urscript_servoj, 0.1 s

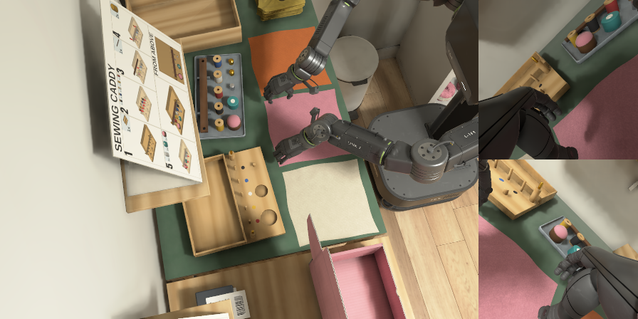R joints 101 19 -116 73 -108 52 -114, 672 -85 56, -1 0 -100, 100 -1 -1, 48, tips 13 9 105, 18 70 105, 3 70 105, -10 70 102, -23 72 92. L joints 93 22 -108 69 66 -53 60, 685 102 35, 0 0 -100, -100 1 0, 48, tips 12 -9 104, 18 -70 105, 3 -69 105, -10 -70 102, -23 -72 92. Torso joints 612. Base. Camera 893 640 1458, -3 -36 -93, -98 20 -4
servoj([1.7588, 0.3387, -2.0180, 1.2704, -1.8866, 0.9100, -1.9941]) # right
rq_move(102) # right
set_thumb([0.013, 0.009, 0.105]) # right
set_index([0.018, 0.070, 0.105]) # right
set_middle([0.003, 0.070, 0.105]) # right
set_ring([-0.010, 0.070, 0.102]) # right
set_little([-0.023, 0.072, 0.092]) # right
servoj([1.6303, 0.3788, -1.8798, 1.2033, 1.1574, -0.9169, 1.0447]) # left
rq_move(102) # left
set_thumb([0.012, -0.009, 0.104]) # left
set_index([0.018, -0.070, 0.105]) # left
set_middle([0.003, -0.069, 0.105]) # left
set_ring([-0.010, -0.070, 0.102]) # left
set_little([-0.023, -0.072, 0.092]) # left
set_torso([0.612])
set_base([0.000, 0.000, 0.0000])

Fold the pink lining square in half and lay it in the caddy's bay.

servoj([1.7015, 0.3123, -2.0322, 1.2142, -1.9225, 0.8640, -1.9815]) # right
set_middle([0.003, 0.069, 0.105]) # right
servoj([1.6121, 0.3745, -1.8831, 1.1941, 1.1418, -0.9028, 1.0519]) # left
set_thumb([0.012, -0.008, 0.104]) # left
